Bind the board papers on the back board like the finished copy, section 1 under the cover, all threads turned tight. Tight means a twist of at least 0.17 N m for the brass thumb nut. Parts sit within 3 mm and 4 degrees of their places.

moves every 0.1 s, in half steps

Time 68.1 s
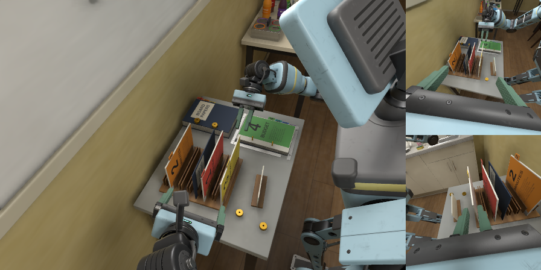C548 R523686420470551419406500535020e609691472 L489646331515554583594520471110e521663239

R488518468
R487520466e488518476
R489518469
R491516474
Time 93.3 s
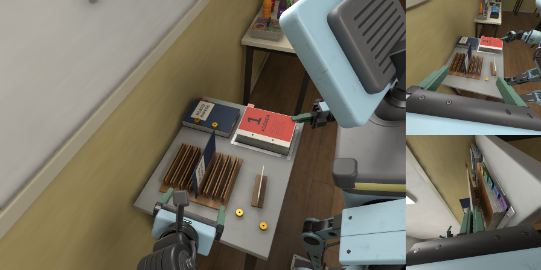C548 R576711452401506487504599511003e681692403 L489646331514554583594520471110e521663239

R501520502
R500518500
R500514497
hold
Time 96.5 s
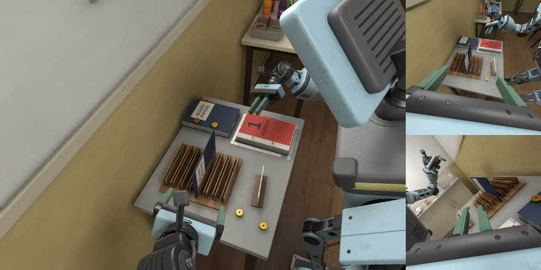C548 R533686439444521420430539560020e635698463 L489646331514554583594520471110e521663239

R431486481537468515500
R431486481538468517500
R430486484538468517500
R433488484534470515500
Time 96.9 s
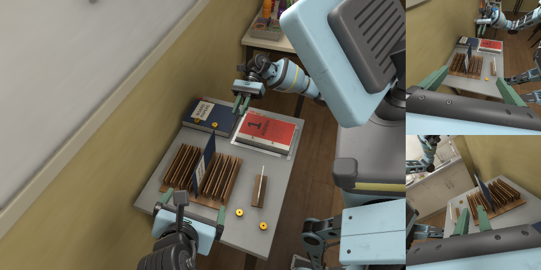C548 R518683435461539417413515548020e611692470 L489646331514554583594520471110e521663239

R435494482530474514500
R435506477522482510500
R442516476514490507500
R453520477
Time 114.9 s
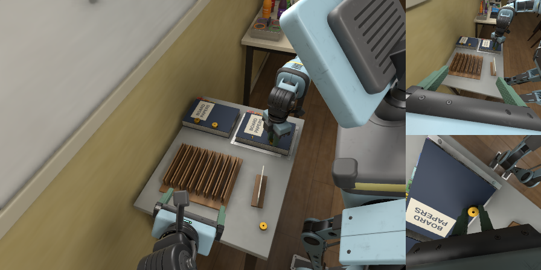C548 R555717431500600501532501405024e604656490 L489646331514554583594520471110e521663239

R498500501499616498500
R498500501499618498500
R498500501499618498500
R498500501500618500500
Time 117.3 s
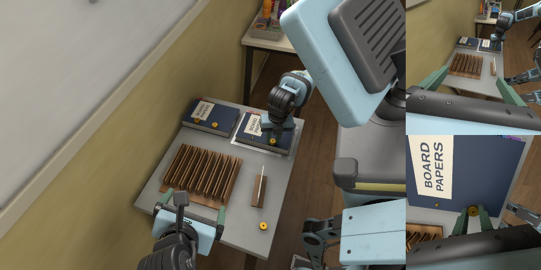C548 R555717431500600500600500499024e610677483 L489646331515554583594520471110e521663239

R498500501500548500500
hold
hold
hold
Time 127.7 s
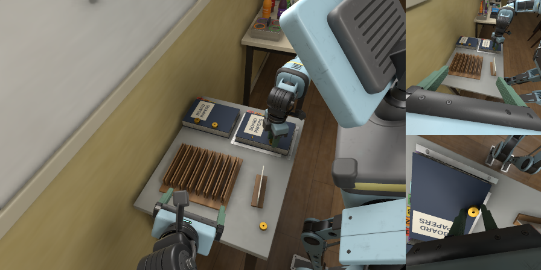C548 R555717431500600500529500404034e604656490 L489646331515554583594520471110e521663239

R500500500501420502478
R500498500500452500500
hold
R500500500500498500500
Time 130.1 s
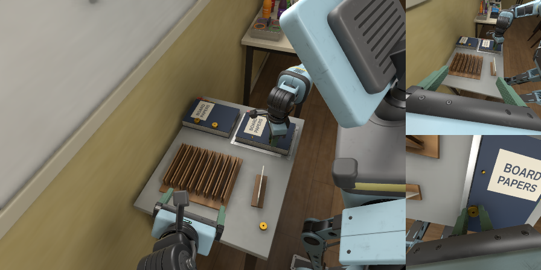C548 R555717431500600501505499600024e608668487 L489646331515554583594520471110e521663239

R498500501499620498500
R498500501497618500500e506514495
R498500501498618501500
R498500501500620500500
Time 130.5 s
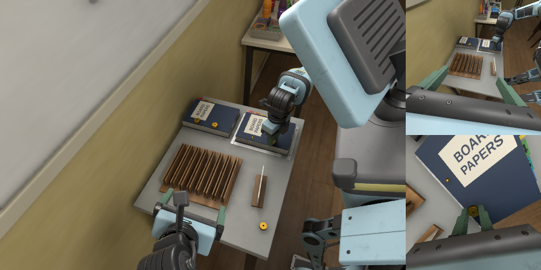C548 R555717431500600500580500560024e609672485 L489646331515554583594520471110e521663239

R498500501500620500500
R498500501499618498500
R498500501499614498500e508516491
R500500503499600498500
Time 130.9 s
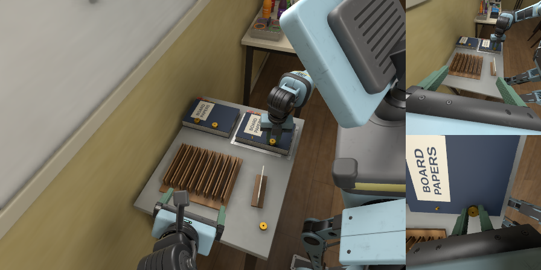C548 R555717431500600500598500480024e610676483 L489646331514554583594520471110e521663239

R500500503500582500500
R500500503500548500500
hold
hold
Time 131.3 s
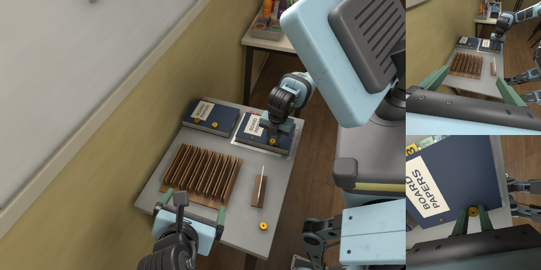C548 R555717431499600500588501452024e611678482 L489646331514554583594520471110e521663239

hold
R500500503500500500510
hold
hold
hold
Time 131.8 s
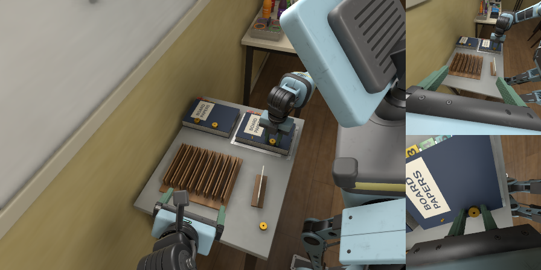C548 R555717431499600500588501452034e611678482 L489646331515554583594520471110e521663239

R499500498500482500500
R499500498500454500500
R500500500500424500500
R500498500501402502500
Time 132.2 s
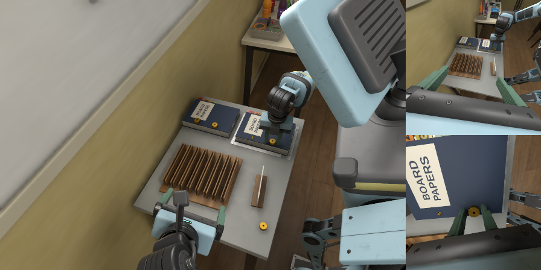C548 R555717431500600500598500481034e611676483 L489646331515554583594520471110e521663239

R502500499501388502500
R502500499501384502500
R500500500501384502500e491474513
R500500500501384502500
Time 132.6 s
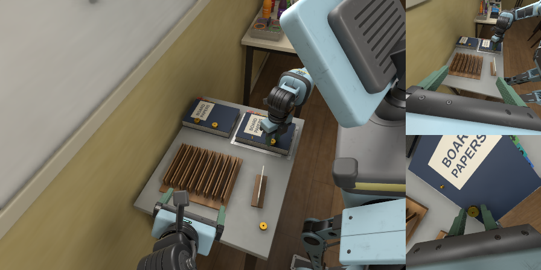C548 R555717431499600500580500561034e609672485 L489646331514554583594520471110e521663239

R500500500500386500500
R500498500500384500500
R500500500501384502500
R500500500501384502500
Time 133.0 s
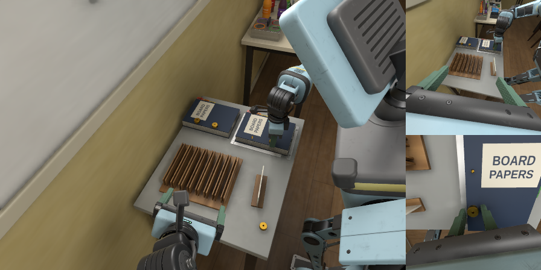C548 R555717431500600500507500600034e608668487 L489646331514554583594520471110e521663239

R500500500501386502500
R500500500501384502500e495478507
R500500500500394500500
R500500500500410500500
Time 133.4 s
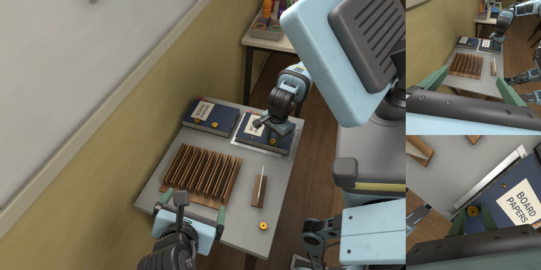C548 R555717431500600501431499573034e607664488 L489646331514554583594520471110e521662239

R502500499500438500478
R500498500500470500500
hold
hold
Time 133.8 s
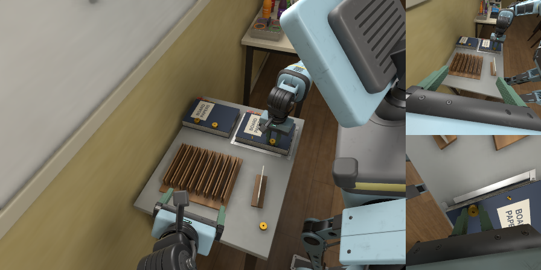C548 R555717431500600500414500550024e606663488 L489646331515554583594520471110e521663239

R500500500500518500500
R500500500500548500500
R500500500499578498500
R500500500499600498500
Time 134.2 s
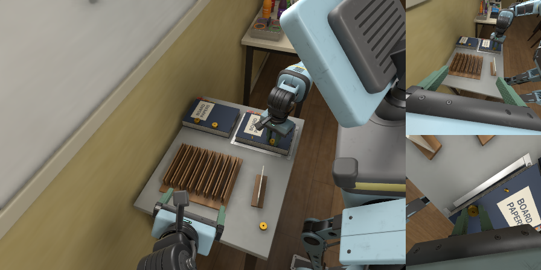C548 R555717431500600501434499575024e607665488 L489646331515554583594520471110e521663239

R500500500499612498500e503512497
R498500501499618498500
R498500501497618500500
R498500501497620500500
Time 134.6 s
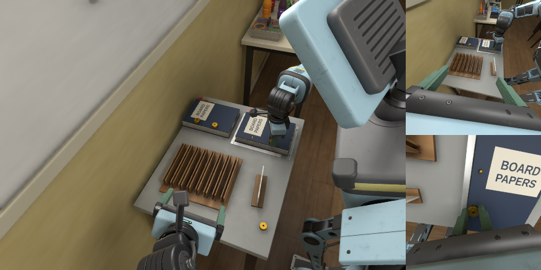C548 R555717431500600501512499599024e608668487 L489646331514554583594520471110e521663239

R498500501499618498500
R498500501499620498500e505514493
R498500501499620498500
R500500503500620500500
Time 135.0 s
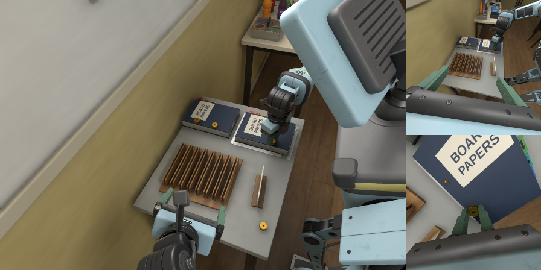C548 R555717431500600500576500565024e609672485 L489646331514554583594520471110e521663239

R500500503500612500500
R500500500499594498500
R500500500499564498500
R500500500500532500500
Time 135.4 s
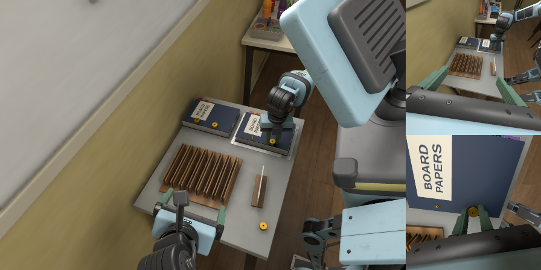C548 R555717431500600500600500493023e610676483 L489646331515554583594520471110e521663239

hold
hold
R500500500500502500513
hold
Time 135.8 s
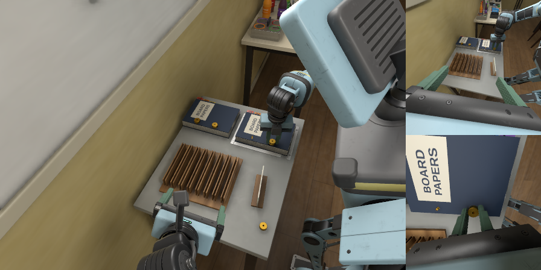C548 R555717431500600500599500489025e610676483 L489646331515554583594520471110e521663239

hold
hold
R500496500500500500510
R500476500
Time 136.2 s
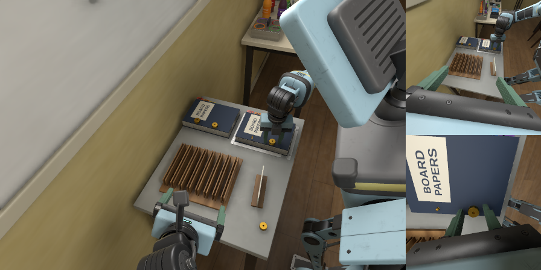C548 R555717431500600500599500488043e610676483 L489646331515554583594520471110e521663239

R500454497500496500500e482480507
R498444489500480500500e466464513
R496446480500462500500e455452515
R492466470500442500500e450448512
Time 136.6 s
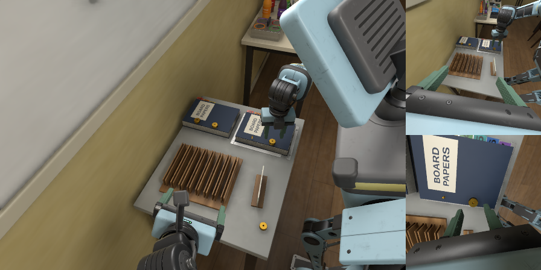C548 R554706429500600500600500503046e604669485 L489646331515554583594520471110e521663239

R490488461500426500500e449464502
R489500454500412500500e447490488
R490500448500402500500e443492483
R488498447498396501500e439482481
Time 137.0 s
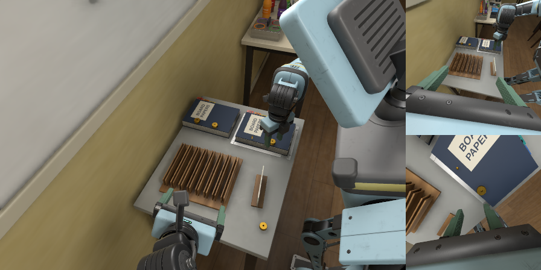C548 R552705421500600500585500553046e592664484 L489646331515554583594520471110e521663239

R487500445498392501500e439486476
R486500444500392500500e438496469
R486498444501392502500e440496467
R487500445500392503500e443496465
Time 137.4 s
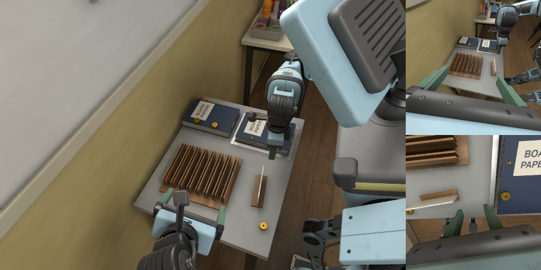C548 R549705409500600501522499598046e579662477 L489646331514554583594520471110e521663239

R487500445498392501500e446494465
R487500445498392501500e448490461
R487500445498392501500
R487500445498392501500
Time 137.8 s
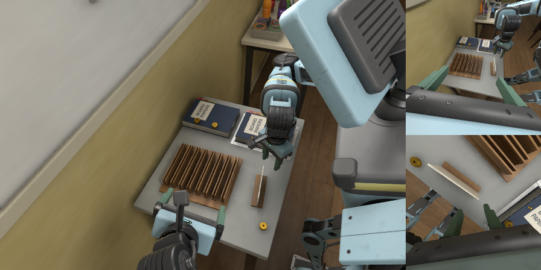C548 R546705397500600500445500583046e567660469 L489646331514554583594520471110e521663239

R488500444501394502500
R487498445500394503500
R487500445498392501500
R486500444498390501500
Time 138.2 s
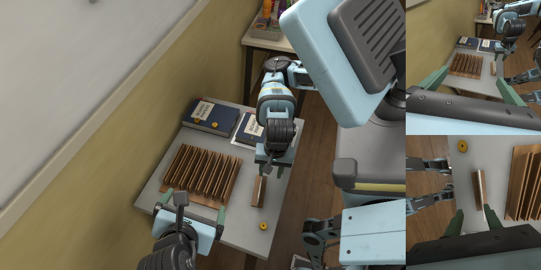C548 R543705384500600500400500509046e557658459 L489646331515554583594520471110e521663239

R488500444498392501500
R487498445498392501500
R487500445498392501500
R486500444500392503500
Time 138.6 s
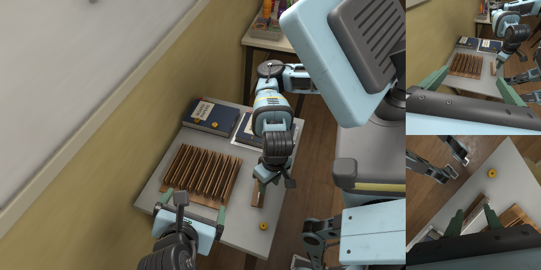C548 R540705372500600500424500435046e549654449 L489646331515554583594520471110e521663239

R488500444500392503500
R488498447498394501500
R487498445498394501500
R488500450498402501500
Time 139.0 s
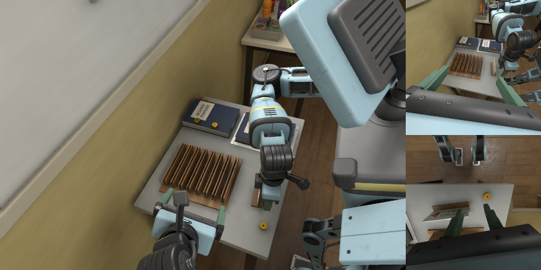C548 R537705360500600500492500400046e544650437 L489646331515554583594520471110e521663239

R490502455498414501500
R491504465498430501500
R492510472500442503500
R496540480500460500500
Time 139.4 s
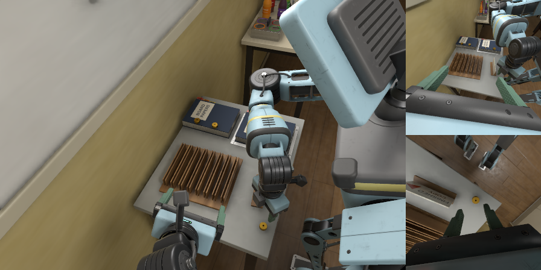C548 R535706352500600500545500411046e541648429 L489646331515554583594520471110e521663239

R497568487500478500500
R500570494500490500500
R502554499
R500532500
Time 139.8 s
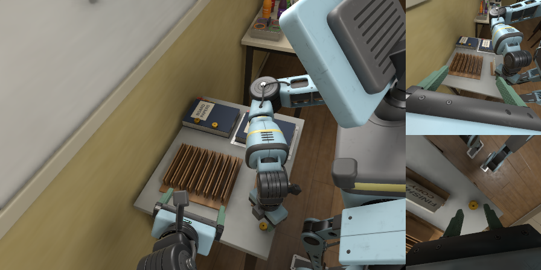C548 R535719351500600500555500416046e542655427 L489646331515554583594520471110e521663239

hold
hold
hold
R500510500
R500520500
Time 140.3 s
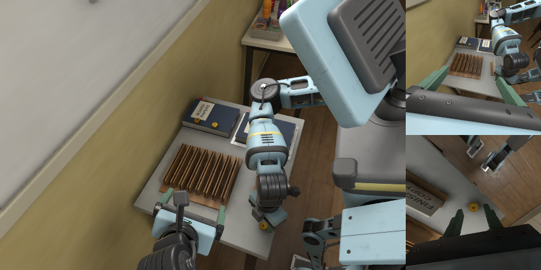C548 R535721351500600500555500416046e542656426 L489646331514554583594520471110e521663239

R499526498
R499522498
R500514500
hold
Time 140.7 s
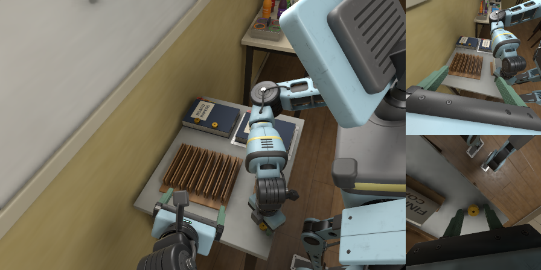C548 R535726351500600500555500416046e543658426 L489646331515554583594520471110e521663239

R500500500
R500500500500500500473
hold
R500500500
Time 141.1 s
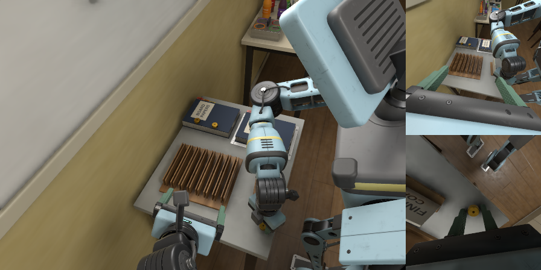C548 R535726351500600500555500416027e543658426 L489646331514554583594520471110e521663239

hold
hold
hold
R500474500
R500446503
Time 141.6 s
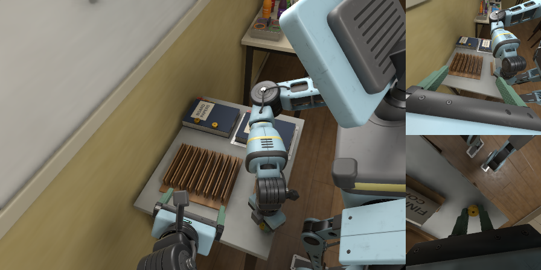C548 R535724351500600500555500416024e543657426 L489646331515554583594520471110e521663239

R499418514
R499404530
R499426569
R499462606500500500500
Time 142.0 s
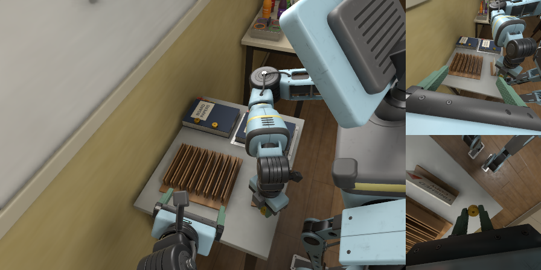C548 R535706358500600500555500416024e542647434 L489646331515554583594520471110e521663239

R501488626500502500500
R501496629
R499500628
R499502628
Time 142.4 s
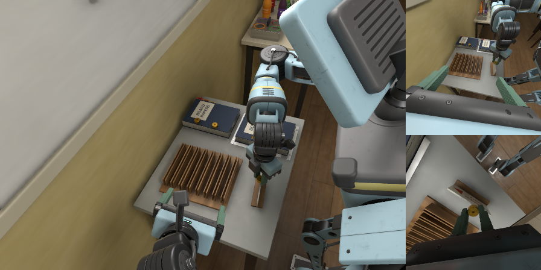C548 R535705385500600500554500416024e554645460 L489646331515554583594520471110e521663239

R501502626
R499500628501502502500
R499500628
R499500628e594480569
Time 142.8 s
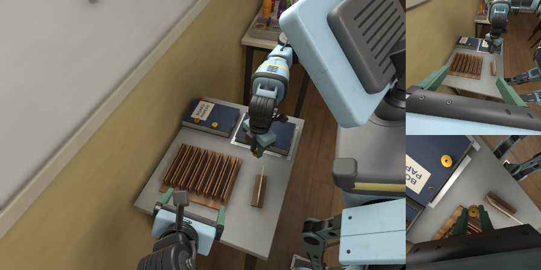C548 R535705413499600499553500415024e573643479 L489646331514554583594520471110e521663239

R499498625502502499500
R499500615
R498512581
R499520548
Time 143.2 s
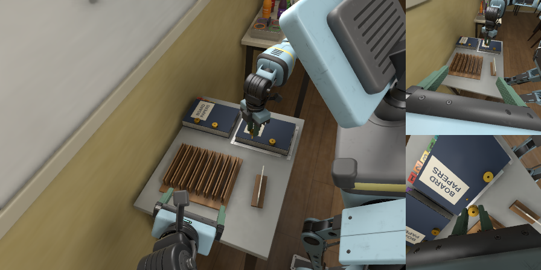C548 R535705436500600499552499415024e590640489 L489646331514554583594520471110e521663239

R500516518
hold
hold
R500500500
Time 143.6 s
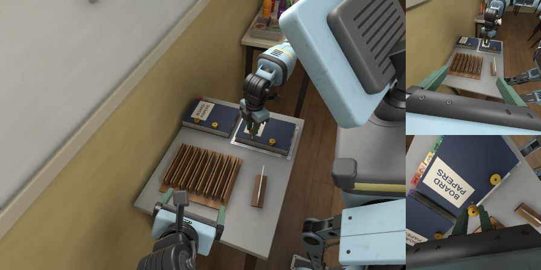C548 R535708438500600500553500415024e592641489 L489646331514554583594520471110e521663239

R500502500
R503516503
R504530505501500502500
R504532505
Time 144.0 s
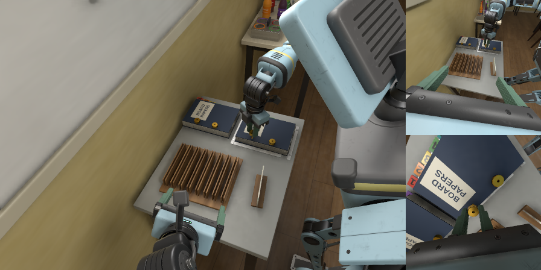C548 R536712439500600501553501415024e592643490 L489646331514554583594520471110e521663239

R501524502
R500520500
R500520500500506500500
R500512500500532500500
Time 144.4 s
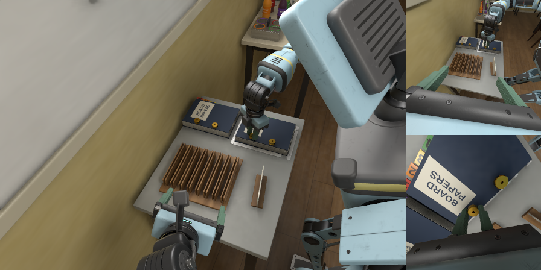C548 R536716439500600501551501414024e592645489 L489646331514554583594520471110e521663239

R498504501498562501500
R498500501498590501500e503502500
R500500500499608498500
R500500500499616498500
